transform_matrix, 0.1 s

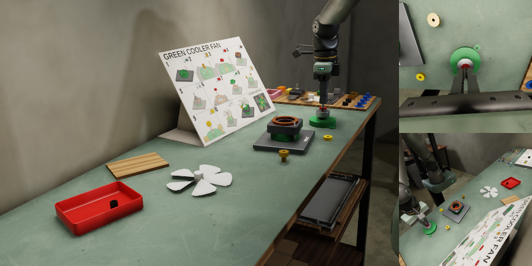R 413 -350 82, 0 0 -100, 13 -99 0, 7. Base. Camera 79 846 404, 53 -78 -33, -84 -54 -7
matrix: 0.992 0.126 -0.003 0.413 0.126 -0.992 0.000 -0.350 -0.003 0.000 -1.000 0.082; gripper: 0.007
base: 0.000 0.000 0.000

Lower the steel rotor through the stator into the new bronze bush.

matrix: 0.992 0.126 -0.003 0.413 0.126 -0.992 -0.001 -0.350 -0.003 0.000 -1.000 0.089; gripper: 0.000
